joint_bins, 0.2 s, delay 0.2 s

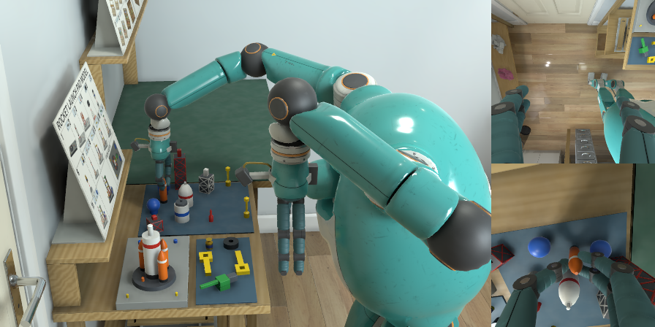R joints 96 68 -98 75 105 -68 117, 554 -370 66, 0 -1 -100, -6 -100 1, 9, tips 0 -12 144, 12 15 146, -12 12 146. L joints 129 117 -78 124 -56 113 -50, 259 391 368, 0 0 -100, 0 -100 0, 126, tips 0 75 145, 12 -74 147, -12 -74 147. Torso joints 462. Base. Camera 338 1277 941, -1 -90 -44, -100 1 0

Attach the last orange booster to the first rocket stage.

143 127 129 136 131 116 133 0 128 127 128 128 129 129 128 128 128 128 128 127 128 128 128 128 255 128 128 128 128 128 128 128 128 128 128 128 128 128
